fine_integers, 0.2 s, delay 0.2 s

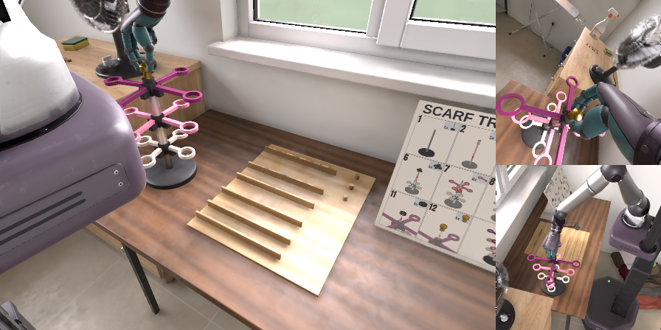R 374 349 324, -1 0 -100, -9 100 0, 21, tips 15 26 124, 24 61 125, 6 63 125, -10 43 56, -22 42 51. Base. Camera 51 -325 563, 55 57 -61, 70 -71 -3
37448,34933,32368,1362,-31323,-46,2084,1516,2615,12397,2384,6130,12526,601,6269,12496,-1011,4298,5584,-2179,4155,5085,0,0,0

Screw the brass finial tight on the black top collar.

37631,34891,32390,-12249,-28893,-19,573,1516,3815,12097,2284,5430,12326,601,5569,12296,-1063,4255,5617,-2109,4076,5176,-2,7,-1
